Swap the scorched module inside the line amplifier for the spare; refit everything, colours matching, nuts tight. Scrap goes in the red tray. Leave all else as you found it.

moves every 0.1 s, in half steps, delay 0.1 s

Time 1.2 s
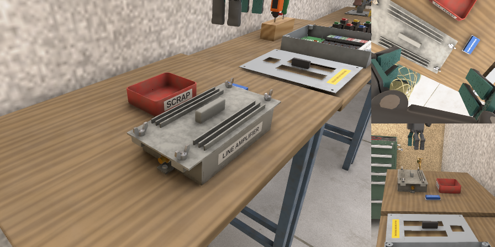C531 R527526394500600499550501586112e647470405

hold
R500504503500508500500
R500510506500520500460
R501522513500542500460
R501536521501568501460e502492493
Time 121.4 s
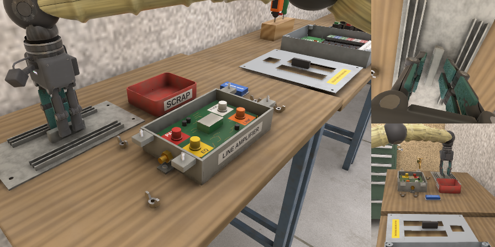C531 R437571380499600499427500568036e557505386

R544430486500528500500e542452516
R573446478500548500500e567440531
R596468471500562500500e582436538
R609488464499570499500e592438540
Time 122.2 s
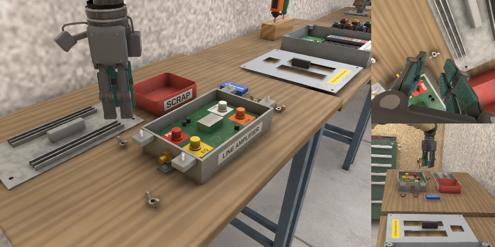C531 R476559368498600500508500600036e592480398

R614502464497574497500e588448506
R612504464497574497500e585450500
R594512469499562499500e569462498
R572520477499546499500e548474499
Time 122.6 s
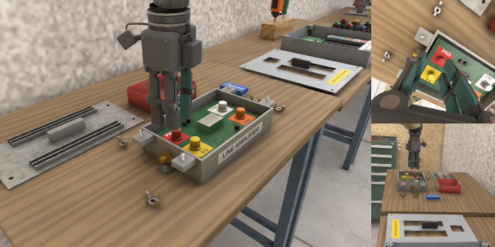C531 R497559361499600500553501585036e606471398

R542518486497528497500e524486499
R516510493499512499500e507496499
hold
hold
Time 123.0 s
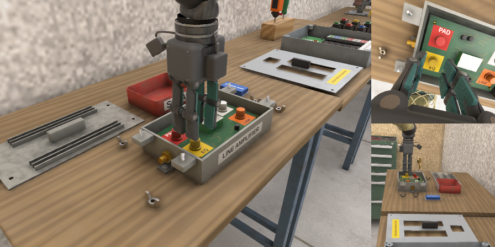C531 R505563359499600500567501574036e613468398

hold
R500512500
R500524500499500499500
R500530500
R500528500
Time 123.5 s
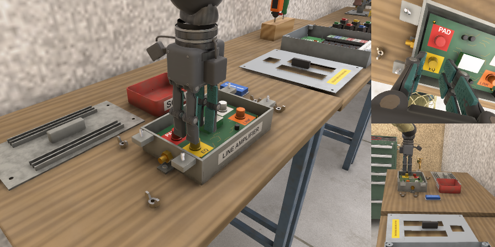C531 R505566359500600499567501574036e612469398

R501522499
R501514499
R500508500e497506506
R500504500e498506504
